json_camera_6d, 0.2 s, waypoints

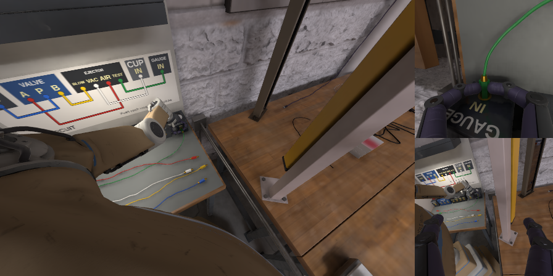R 330 72 104, -49 -31 82, 87 -15 46, 126, tips 0 -74 146, 0 74 147. L -152 -44 850, 36 45 82, -82 57 6, 8, tips 0 13 131, 0 -11 131. Base. Head 27 51. Camera 671, 0 -63 -78
{"right": {"position": [0.330, 0.072, 0.104], "rotation": [0.022, -0.938, -0.347, 0.874, -0.150, 0.462], "gripper": 0.126, "thumb": [0.000, -0.074, 0.146], "index": [0.000, 0.074, 0.147]}, "left": {"position": [-0.152, -0.044, 0.850], "rotation": [0.439, 0.693, -0.571, -0.822, 0.566, 0.055], "gripper": 0.008, "thumb": [0.000, 0.013, 0.131], "index": [0.000, -0.011, 0.131]}, "base": [0.000, 0.000, 0.000], "head": [0.472, 0.888]}

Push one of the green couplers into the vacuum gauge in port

{"right": {"position": [0.330, 0.071, 0.105], "rotation": [0.023, -0.938, -0.347, 0.874, -0.150, 0.462], "gripper": 0.126, "thumb": [0.000, -0.074, 0.146], "index": [0.000, 0.074, 0.147]}, "left": {"position": [-0.156, -0.044, 0.846], "rotation": [0.436, 0.700, -0.565, -0.826, 0.560, 0.057], "gripper": 0.014, "thumb": [0.000, 0.017, 0.131], "index": [0.000, -0.015, 0.131]}, "base": [0.000, 0.000, 0.000], "head": [0.469, 0.888]}
